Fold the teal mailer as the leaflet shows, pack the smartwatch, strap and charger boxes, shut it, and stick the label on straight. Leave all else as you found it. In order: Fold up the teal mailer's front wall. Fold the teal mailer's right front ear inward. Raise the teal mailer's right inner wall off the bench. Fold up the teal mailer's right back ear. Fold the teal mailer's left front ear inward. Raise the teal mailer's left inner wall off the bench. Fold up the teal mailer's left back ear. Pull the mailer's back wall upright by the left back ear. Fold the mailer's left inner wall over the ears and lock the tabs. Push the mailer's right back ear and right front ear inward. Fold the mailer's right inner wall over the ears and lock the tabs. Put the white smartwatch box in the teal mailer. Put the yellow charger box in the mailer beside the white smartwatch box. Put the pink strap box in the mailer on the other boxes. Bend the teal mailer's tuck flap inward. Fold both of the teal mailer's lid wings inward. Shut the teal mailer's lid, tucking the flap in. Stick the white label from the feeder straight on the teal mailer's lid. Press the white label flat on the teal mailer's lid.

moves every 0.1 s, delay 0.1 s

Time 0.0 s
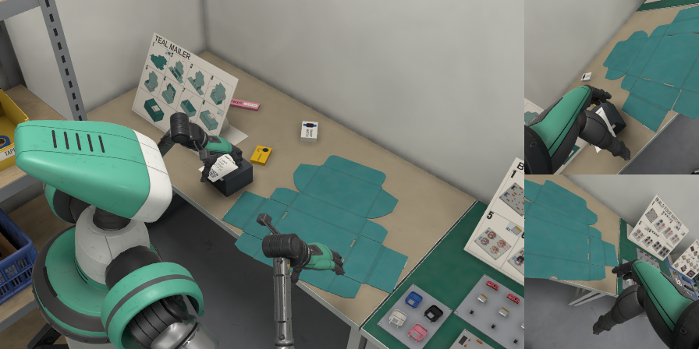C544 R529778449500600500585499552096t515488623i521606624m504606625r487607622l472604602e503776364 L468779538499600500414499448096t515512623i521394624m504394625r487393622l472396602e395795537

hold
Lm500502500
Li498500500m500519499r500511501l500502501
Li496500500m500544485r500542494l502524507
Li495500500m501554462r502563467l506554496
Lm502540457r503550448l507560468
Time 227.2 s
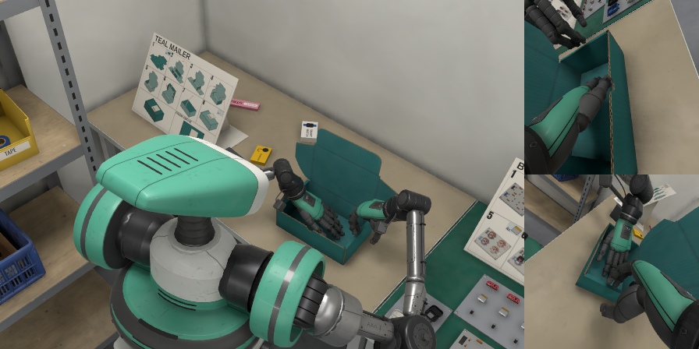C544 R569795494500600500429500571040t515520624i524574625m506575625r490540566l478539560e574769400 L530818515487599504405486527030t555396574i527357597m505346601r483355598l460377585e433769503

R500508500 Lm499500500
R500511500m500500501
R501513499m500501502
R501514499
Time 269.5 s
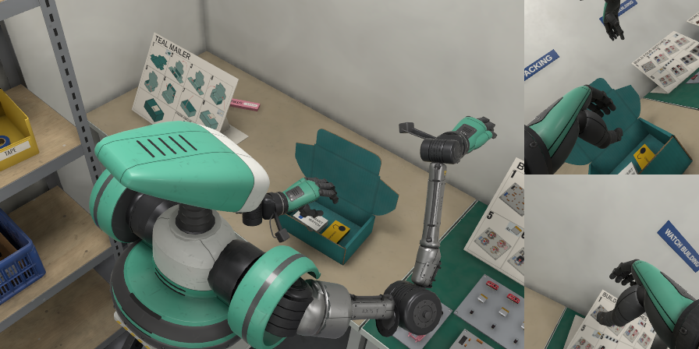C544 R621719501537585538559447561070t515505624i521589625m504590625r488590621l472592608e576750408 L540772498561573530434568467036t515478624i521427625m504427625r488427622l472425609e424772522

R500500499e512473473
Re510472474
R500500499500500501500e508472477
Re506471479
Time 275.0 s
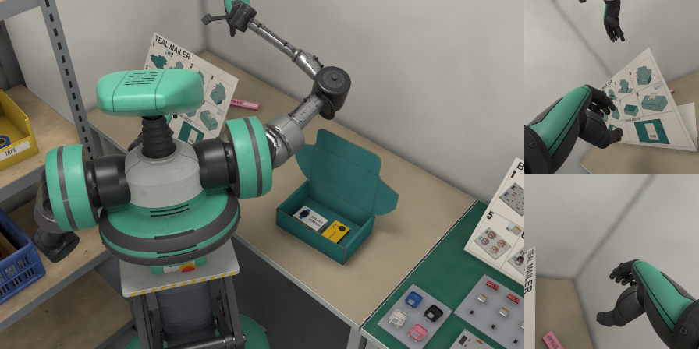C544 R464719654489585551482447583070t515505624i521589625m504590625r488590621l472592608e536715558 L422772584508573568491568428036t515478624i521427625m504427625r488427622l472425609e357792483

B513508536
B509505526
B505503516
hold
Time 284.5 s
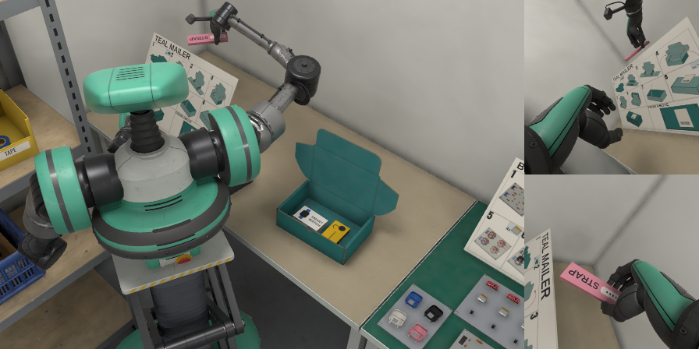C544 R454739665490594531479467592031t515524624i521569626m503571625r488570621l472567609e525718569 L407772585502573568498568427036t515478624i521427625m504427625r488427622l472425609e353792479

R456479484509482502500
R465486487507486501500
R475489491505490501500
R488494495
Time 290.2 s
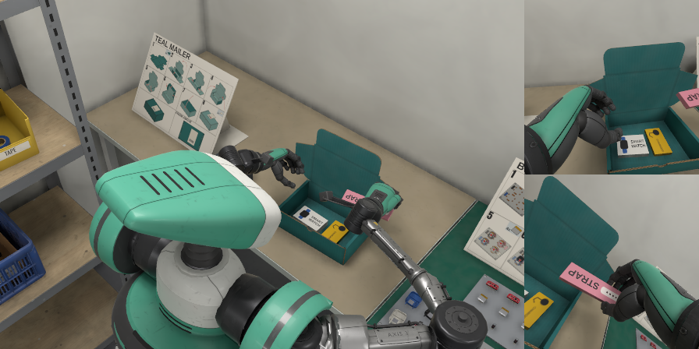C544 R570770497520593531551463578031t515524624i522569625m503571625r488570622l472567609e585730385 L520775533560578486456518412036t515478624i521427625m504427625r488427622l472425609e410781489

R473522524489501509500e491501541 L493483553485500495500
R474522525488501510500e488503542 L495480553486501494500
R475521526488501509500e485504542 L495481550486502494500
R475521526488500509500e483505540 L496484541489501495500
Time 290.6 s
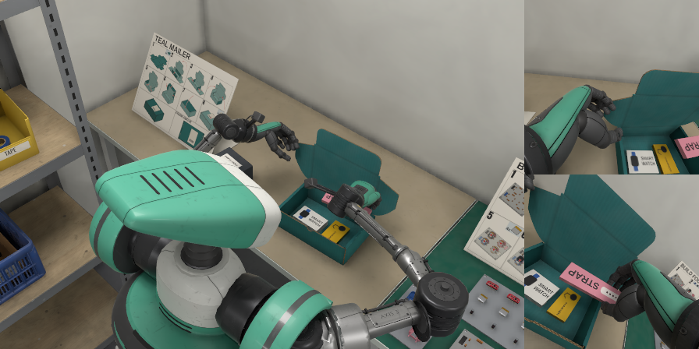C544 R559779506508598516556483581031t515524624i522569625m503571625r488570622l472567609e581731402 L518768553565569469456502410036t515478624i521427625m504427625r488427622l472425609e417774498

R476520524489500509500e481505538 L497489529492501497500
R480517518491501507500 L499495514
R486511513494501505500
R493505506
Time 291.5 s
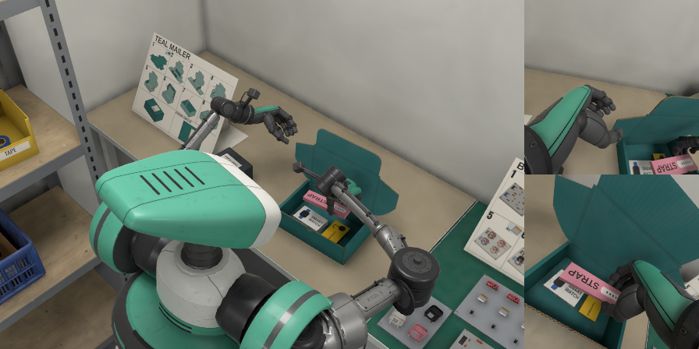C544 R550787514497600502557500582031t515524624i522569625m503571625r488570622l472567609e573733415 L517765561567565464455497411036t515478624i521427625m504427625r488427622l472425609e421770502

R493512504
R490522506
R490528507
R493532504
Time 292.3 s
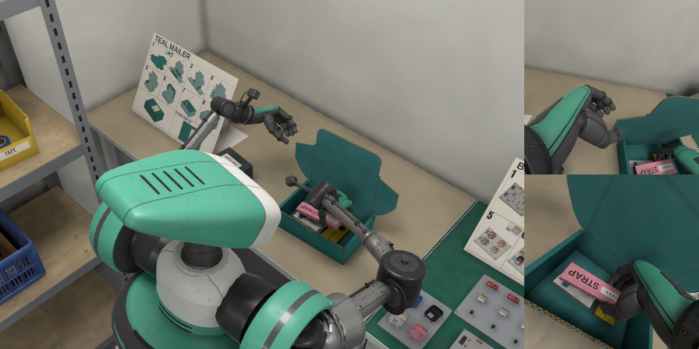C544 R546804517497600502557500582031t515524624i522569625m503571625r488570622l472567609e569741419 L517765561567565464455497411036t515478624i521427625m504427625r488427622l472425609e421770502

R500510500
R500506500501500500500
R499503500
R500501500
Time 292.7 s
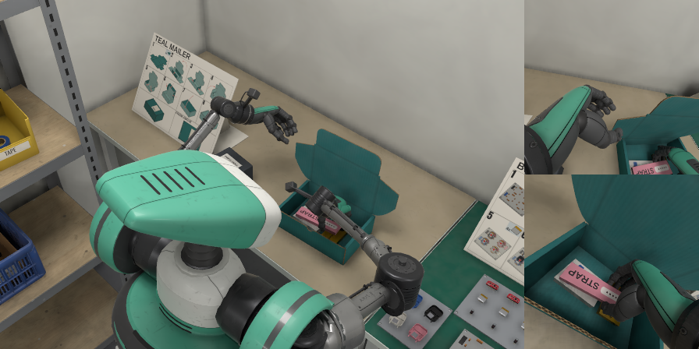C544 R546808517497600502557500582031t515524624i522569625m503571625r488570622l472567609e569743419 L517765561567565464455497411036t515478624i521427625m504427625r488427622l472425609e421770502

R500500500i499489497m501499500
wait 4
R500500499
hold
hold
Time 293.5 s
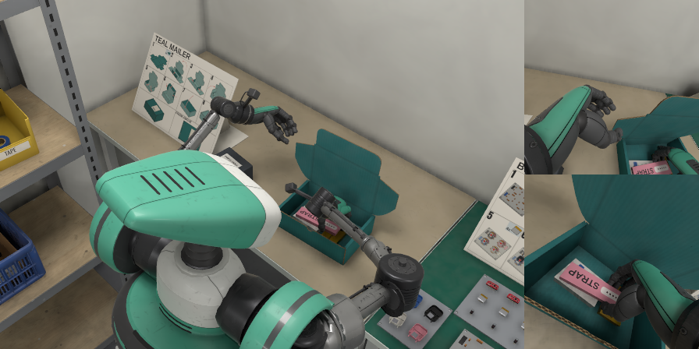C544 R546808517497600503557500582031t515524624i521569625m504571626r488570622l472567609e569743419 L517765561567565464455497411036t515478624i521427625m504427625r488427622l472425609e421770502

hold
Rt501508499i500494499m500499500r500498499
Rt500499500i500499500m500499500r500499500
Ri500501500m500501500r500501500l500501500
Rt500499500i500502500m500502500r500502500l500502500
Rt500499500i500502500m500503500r500503500l500503500
Rt500498500i500503500m500504500r500503500l500504500
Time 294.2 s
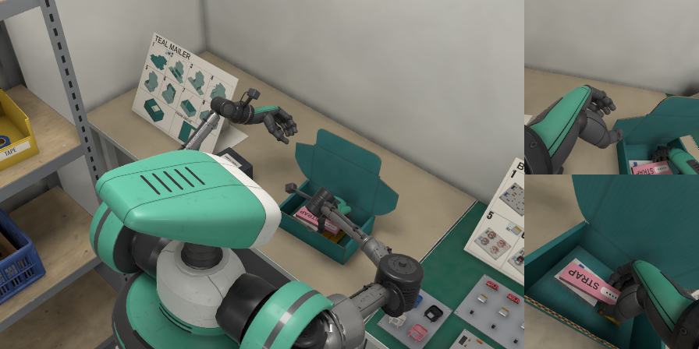C544 R546808517497600502557500582035t515521625i521571626m504572626r487572621l472569609e569743419 L517765561567565464455497411036t515478624i521427625m504427625r488427622l472425609e421770502

Rt500492500i500508500m500508500r500508500l500512500
Ri500508500r500508500l501511500
Rl500509500
Rr500502500
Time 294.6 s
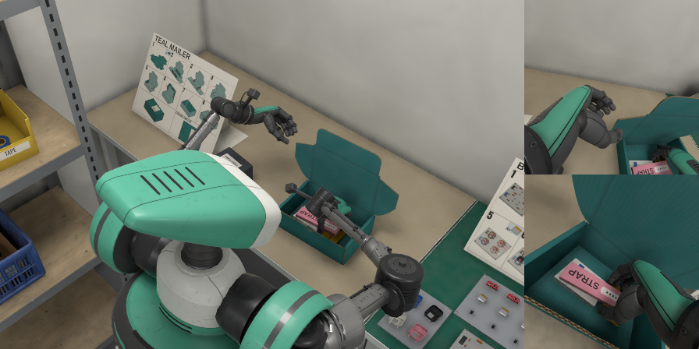C544 R546808517497600502557500582050t515514625i521579626m504580626r487580622l473580610e569743419 L517765561567565464455497411036t515478624i521427625m504427625r488427622l472425609e421770502

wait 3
R500499500
R500496500
R500492500
R500485499
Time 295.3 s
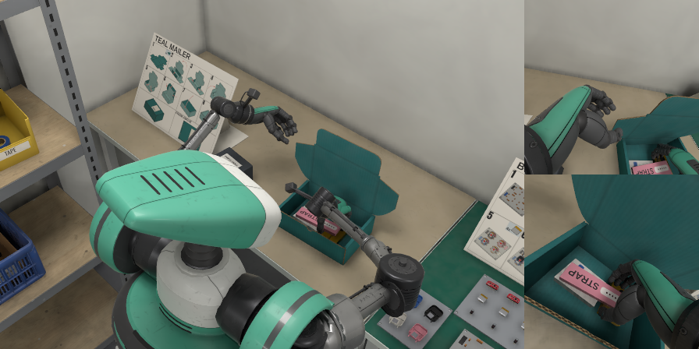C544 R546807517497600502557500582052t515513625i521580626m504581626r487581621l472583610e569743419 L517765561567565464455497411036t515478624i521427625m504427625r488427622l472425609e421770502

R500477499
R500468500
R500462500e504480500
R501463500
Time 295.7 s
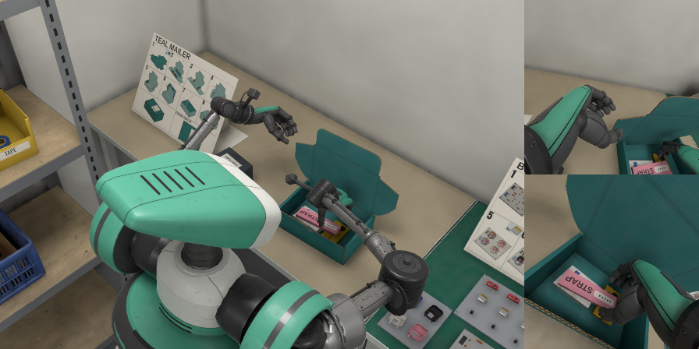C544 R546796517497600503557500582052t515513625i521580626m504581626r487581621l472583610e571738418 L517765561567565464455497411036t515478624i521427625m504427625r488427622l472425609e421770502

R501469500
R500482500
R500491500
hold
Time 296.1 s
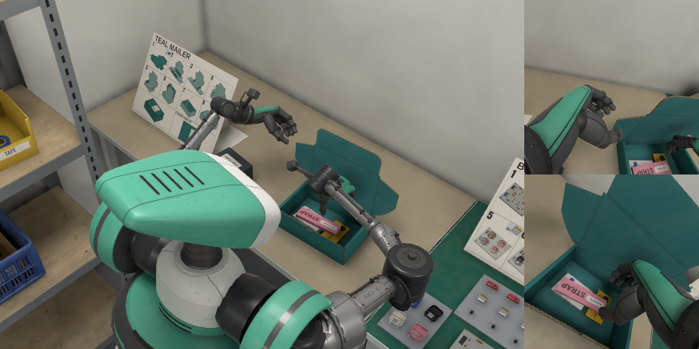C544 R546787517497600503557500582052t515513625i521580626m504581626r487581621l472583610e571733418 L517765561567565464455497411036t515478624i521427625m504427625r488427622l472425609e421770502

hold
hold
R500493499501500499500t500506500i500495500m500494500r500495500l500497500
R502483498502499498500
R504469497504499497500i500495500m500494500r500495500l500497500
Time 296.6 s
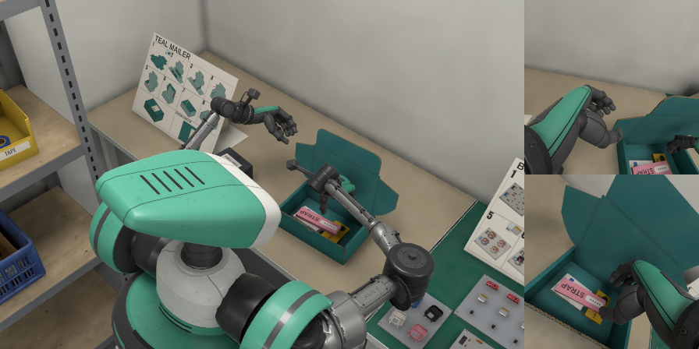C544 R546784517498600504557498582044t515517625i521577626m504576626r487577622l472580610e572732417 L517765561567565464455497411036t515478624i521427625m504427625r488427622l472425609e421770502

R505460496505499496500t500501500i500499500m500499500r500496500l500495500
R505454495505498495500t500509498i500495499m500497499e507478491
R506452494506498494500t500501500i500497500l501500500e507477490
R506451494506498495500t500505499i500496499m500497499l501499500e506478490
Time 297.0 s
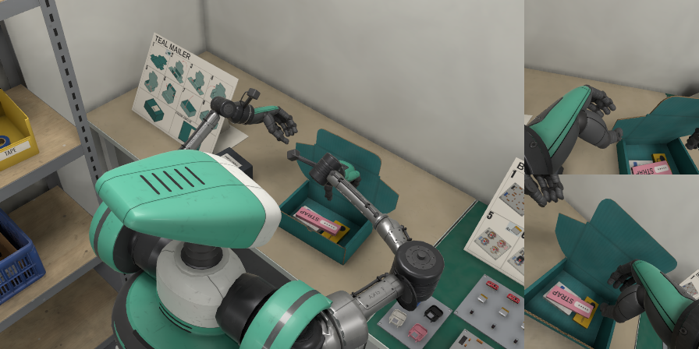C544 R549764515506599513554486583034t515523624i521572625m504572625r487573622l472577610e575725413 L517765561567565464455497411036t515478624i521427625m504427625r488427622l472425609e421770502

R506451494506498495500t501511498i500493499m500496499e506482489
R506451495506498495500t500499500i500501500m500501500e505481489 L500499500
R507453496506498495500e503481491
R510459502506499495500m500502501
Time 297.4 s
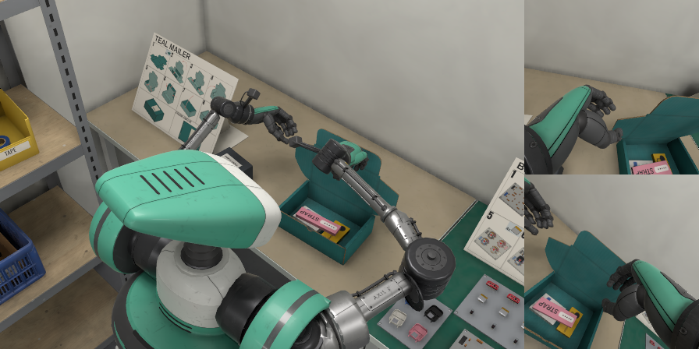C544 R551747513511597520551477583032t515524624i521571625m504572625r487573622l473575610e577717409 L517765561567565464455497411036t515478624i521427625m504427625r488427622l472425609e421770502

R515467509505499495500
R522480520505499496500
R525489527505499497500
R522497525504500498500
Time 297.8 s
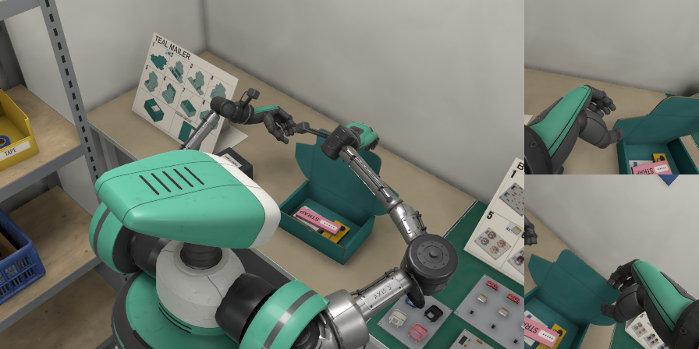C544 R559737520516595527548468582036t515522624i521572625m504572625r487573622l473575610e576715410 L517765561567565464455497411036t515478624i521427625m504427625r488427622l472425609e421770502

R515499518
R508499509502500499500
hold
hold
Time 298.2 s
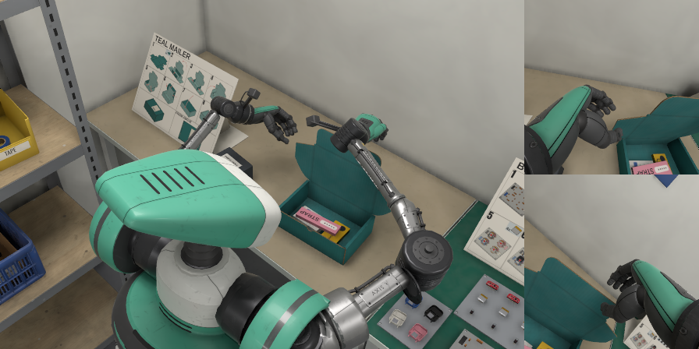C544 R564737525517594529548466581036t515522624i521572625m504572625r487573622l473575610e575716412 L517765561567565464455497411036t515478624i521427625m504427625r488427622l472425609e421770502

hold
hold
Re500503501
R499500500e499518505
Re498531508
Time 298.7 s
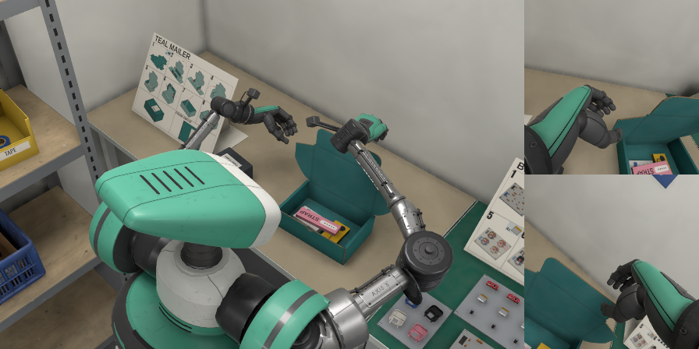C544 R564737525518594530548465581036t515522624i521572625m504572625r487573622l473575610e575718412 L517765561567565464455497411036t515478624i521427625m504427625r488427622l472425609e421770502

R499499501e495537510
Re492537511
Re489536511
Re487535511
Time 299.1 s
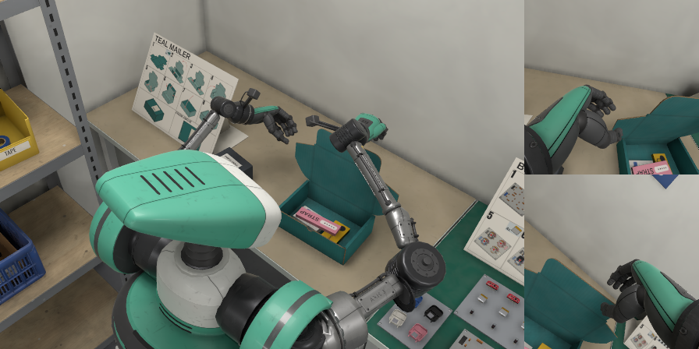C544 R564737525517594529548466581036t515522624i521572625m504572625r487573622l473575610e572733417 L517765561567565464455497411036t515478624i521427625m504427625r488427622l472425609e421770502

R500499499e484534512
Re481533513
R500499500e483525510
hold
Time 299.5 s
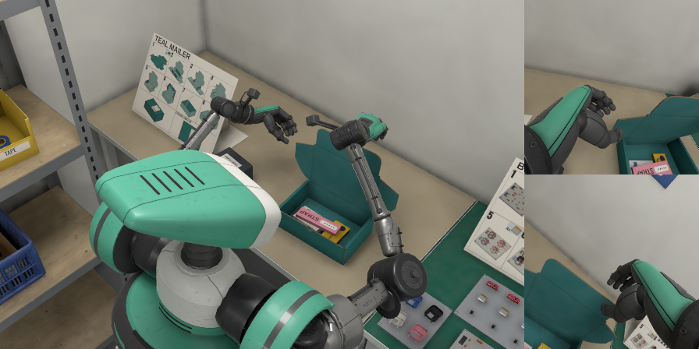C544 R564737525517594529548466581036t515522624i521572625m504572625r487573622l473575610e565746421 L517765561567565464455497411036t515478624i521427625m504427625r488427622l472425609e421770502

hold
hold
hold
hold
R500503501
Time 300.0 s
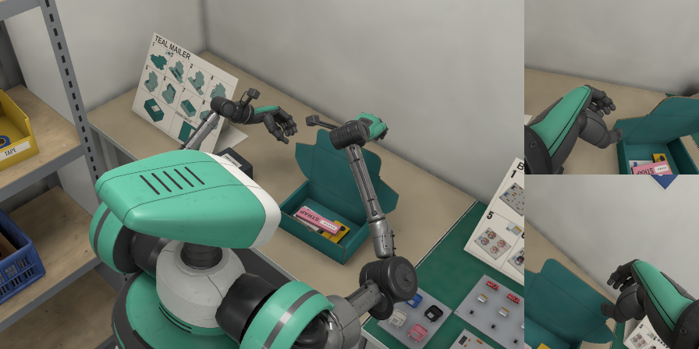C544 R564737525517594529548466581036t515522624i521572625m504572625r487573622l473575610e565746422 L517765561567565464455497411036t515478624i521427625m504427625r488427622l472425609e421770502

R501506502
R502511503
R503514504
R503516505
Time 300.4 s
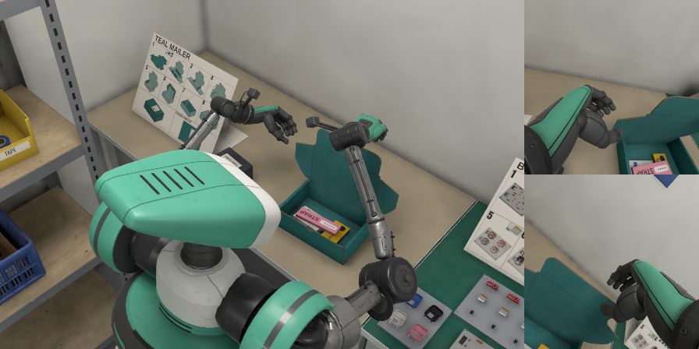C544 R564740526517594529548466581036t515522624i521572625m504572625r487573622l473575610e564748421 L517765561567565464455497411036t515478624i521427625m504427625r488427622l472425609e421770502

R502515505
R502514504
R502513504
R502510503
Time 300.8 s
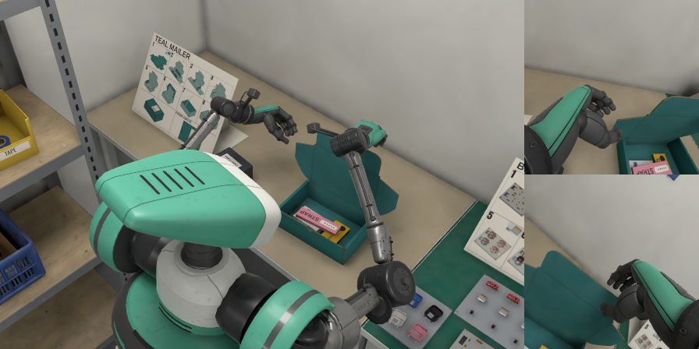C544 R565746528517594529548466581036t515522624i521572625m504572625r487573622l473575610e564750421 L517765561567565464455497411036t515478624i521427625m504427625r488427622l472425609e421770502

R501507502
hold
R500501500
hold
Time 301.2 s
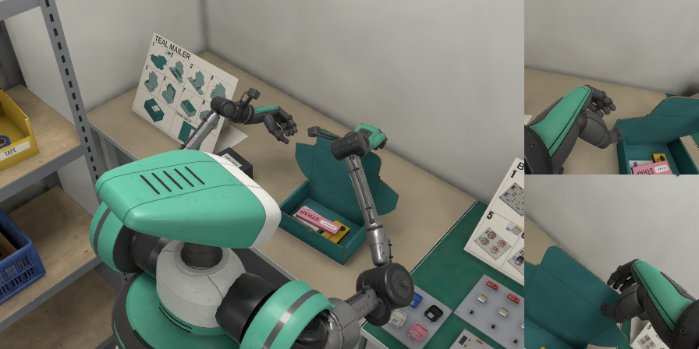C544 R566749529517594529548466581036t515522624i521572625m504572625r487573622l473575610e564751420 L517765561567565464455497411036t515478624i521427625m504427625r488427622l472425609e421770502

hold
Rt500504500i500496500m500495500r500495500l500497500
hold
Rt500504500i500496500m500495500r500495500l500497500
Rt500503500i500496500m500495500r500495500l500496500
Rt500503500i500496500m500495500r500495500
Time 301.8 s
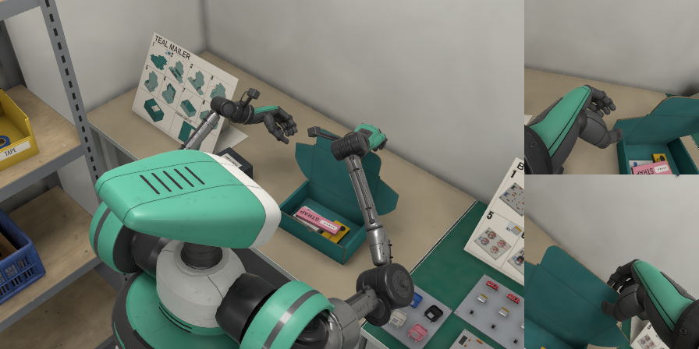C544 R566749529517594529548466581027t515526624i521568625m504567625r487568622l473572610e564751420 L517765561567565464455497411036t515478624i521427625m504427625r488427622l472425609e421770502

Rt500503500i500496500m500495500r500495500l500496500
Rt500503500i500496500m500495500r500495500l500495500
Rt500503500i500496500m500495500r500495500l500494500
Rt500503500i500496500m500495500r500495500l500494500
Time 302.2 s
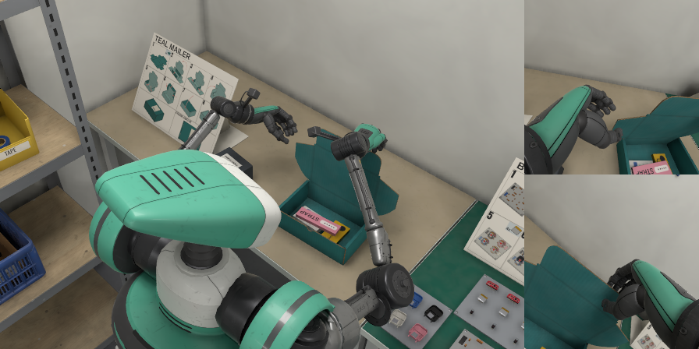C544 R566749529517594529548466581017t515529624i521563625m504560626r487561622l473566610e564751420 L517765561567565464455497411036t515478624i521427625m504427625r488427622l472425609e421770502

Rt500504500i500496500m500494500r500495500l500494500
Rt500504500i500495500m500494500r500495500l500494500
Rt500504500i500495500m500494499r500495500l500494499
Rt500504500i500495500r500495500l500494499
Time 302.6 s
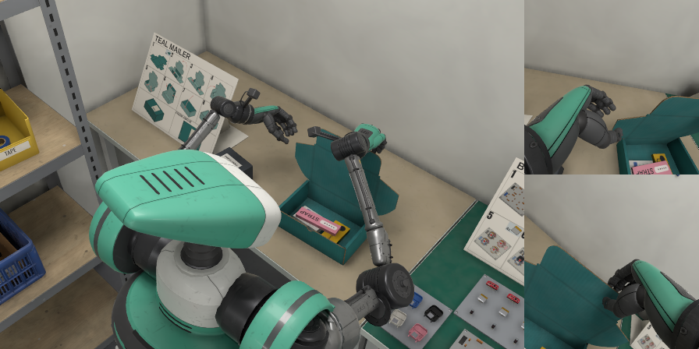C544 R566749529517594529548466581007t515533624i521557625m504553626r487555622l472558610e564751420 L517765561567565464455497411036t515478624i521427625m504427625r488427622l472425609e421770502

Rt500504500i500495500m500498500r500497500
Rt500501500i500497500m499500500r500497500l500496500
Rt501512496i499495497m500497498r500497500l500496500
Rt502524490i499489494m501493496r500497500
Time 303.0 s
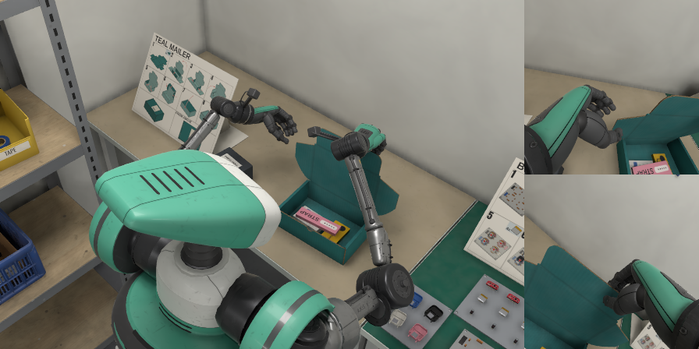C544 R566749529517594529548466581002t515535625i521553626m504551625r487550622l472552609e564751420 L517765561567565464455497411036t515478624i521427625m504427625r488427622l472425609e421770502

Rt504531484i499485492m501491495
R500499499501500500500t503529485r501494497l501498500
R499499499502500499500t503529486i498485493m500491495l501498499
R498499497504500498500
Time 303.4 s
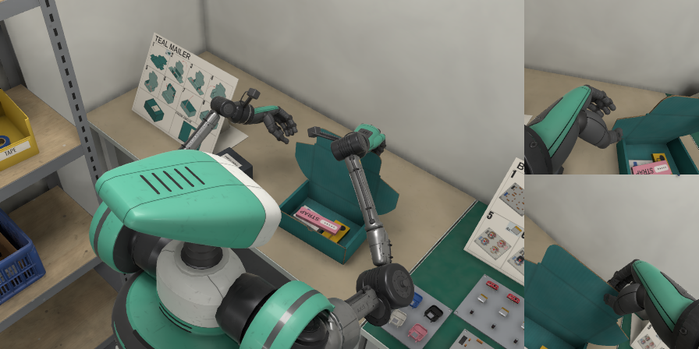C544 R566749529517594530548466581000t516539623i523552624m504550625r487549622l472551609e564752420 L517765561567565464455497411036t515478624i521427625m504427625r488427622l472425609e421770502

R496500495508501495500l501498499
R494501492513501493500m502491495
R492503490516500491500i502483492l501500500
R492504489517500490500
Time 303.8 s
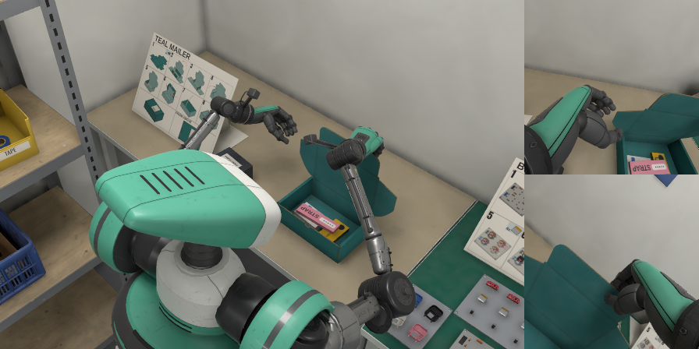C544 R564749527524588541545452575000t515539623i517553624m503550624r487547621l473549608e565758414 L517765561567565464455497411036t515478624i521427625m504427625r488427622l472425609e421770502

R492505490517500490500r501497499l499500500
R492507490518500490500
R492509491518500490500t499528486i495484492m501492496l500500501e499521476
R492511491518500490500
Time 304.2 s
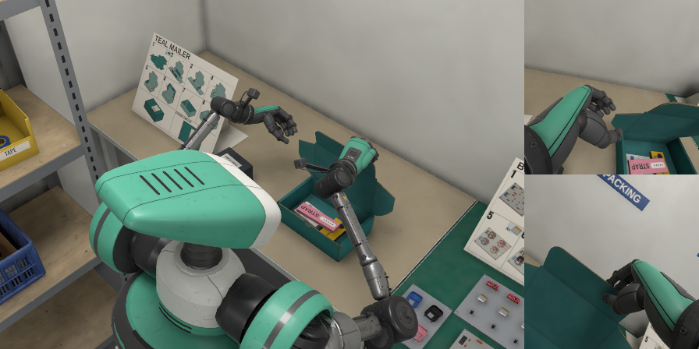C544 R562750523536571560537430561000t519539623i525553625m504549624r487547621l472550609e565767404 L517765561567565464455497411036t515478624i521427625m504427625r488427622l472425609e421770502

R494513492517500489500i494482492r501496498l502499500
R495515493517500489500t499527487l502497499
R497517494518500490500
R498518495518500491500
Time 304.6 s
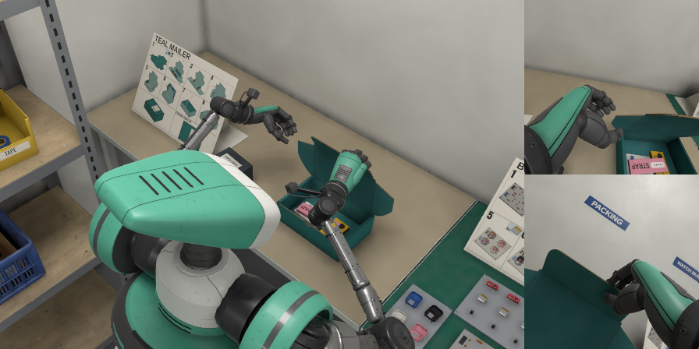C544 R559752520545549574525413542000t518540623i526553625m504550625r487548622l473550609e562775396 L517765561567565464455497411036t515478624i521427625m504427625r488427622l472425609e421770502

R499520497518500490500
R500521498517500490500e490512493
R500522499517500491500e493507498
R501521499517500492500
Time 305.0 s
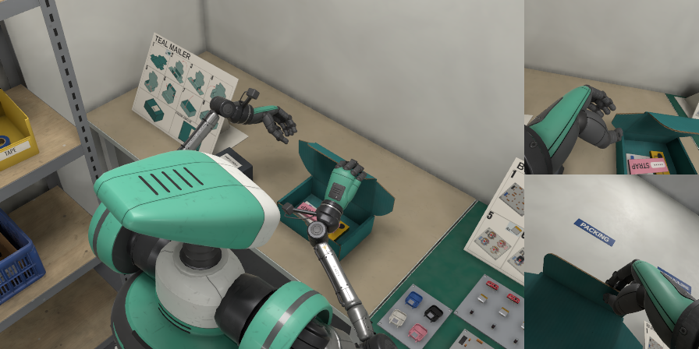C544 R558757519550523583511403520000t518539623i525552625m504550625r487549622l473550609e558780393 L517765561567565464455497411036t515478624i521427625m504427625r488427622l472425609e421770502

R502522500515500492500t499528487r502493497l502497499
R503522502514500493500
R504522504512500494500
R505520505510499495500
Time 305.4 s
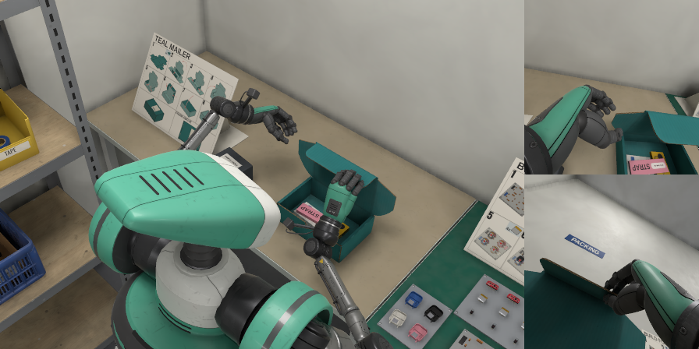C544 R558763518552499586499400500000t516537624i525549624m504550625r488550623l473549609e556781396 L517765561567565464455497411036t515478624i521427625m504427625r488427622l472425609e421770502

R505517505507499497500t500531485i495488493r501492496
R504511503
R502503501497500503500
R500496499492500507500t502531485m501489494r502490495
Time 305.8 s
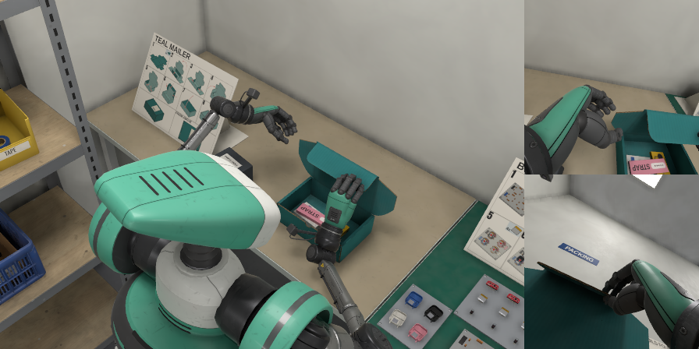C544 R558766519551489585493401491000t515537624i524549624m504551625r487551623l473549609e555780399 L517765561567565464455497411036t515478624i521427625m504427625r488427622l472425609e421770502

R500490498488500509500
R500486498486499510500
R501483500484499511500m498492496
R502484500485500510500
